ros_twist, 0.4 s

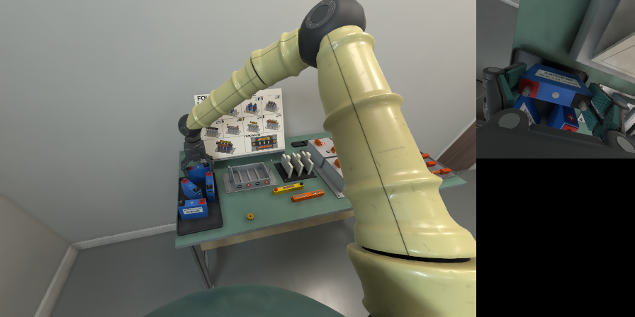R 724 73 70, 1 1 -100, 12 -99 -1, 100. Base. Camera 134 -14 627, 75 -12 -65, -16 -99 0

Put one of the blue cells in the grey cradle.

twist: {linear: {x: 0.009, y: -0.042, z: 0.146}, angular: {x: 0.00, y: 0.01, z: -0.25}}
gripper: {position: 0.088}
cmd_vel: {linear: {x: 0.000, y: 0.000}, angular: {z: 0.000}}
